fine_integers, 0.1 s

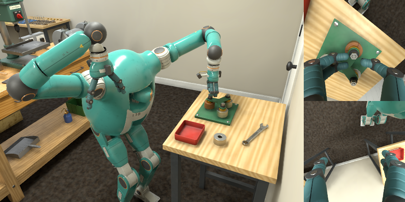R 280 -300 1161, 0 0 -100, 0 100 0, 126, tips 0 -75 146, 12 74 147, -12 74 147. L 380 290 949, -1 1 -100, -71 71 1, 24, tips 0 21 129, 12 -20 131, -12 -20 131. Base. Camera 957 -749 1591, -61 62 -50, 73 68 -5
28037,-29956,116106,2,31396,37,12610,0,-7490,14558,1151,7365,14673,-1152,7365,14673,37998,28999,94882,12011,-28908,-174,2442,0,2141,12914,1152,-2011,13064,-1151,-2012,13063,0,0,0

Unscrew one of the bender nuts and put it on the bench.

28045,-29953,116099,2,31399,36,12610,0,-7487,14559,1151,7360,14675,-1152,7360,14675,37763,28618,93782,12006,-28902,-174,2459,0,2149,12912,1151,-2022,13103,-1152,-2022,13103,0,0,0
